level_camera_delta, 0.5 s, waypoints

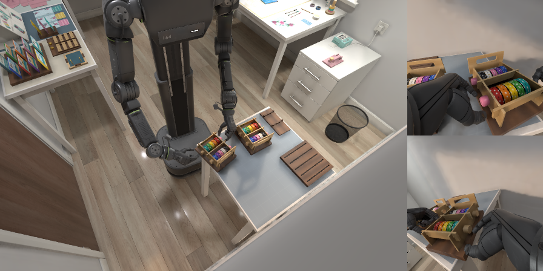R -32 946 506, 65 50 58, 67 0 -74, 15, tips 13 20 104, 13 59 105, 5 36 62, -8 34 55, -18 33 50. L 106 943 594, -44 82 -37, -65 0 76, 21, tips 12 -17 104, 12 -63 105, 5 -37 62, -8 -34 56, -18 -33 50. Base. Camera 986, 1 84 54, 100 -1 0

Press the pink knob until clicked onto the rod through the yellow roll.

R504500502500499500505t500496501i500503501m500500501r500500500l500501500 L490500518500500500500t500500500i500500500m500501500r500500500l501500499 B500500500
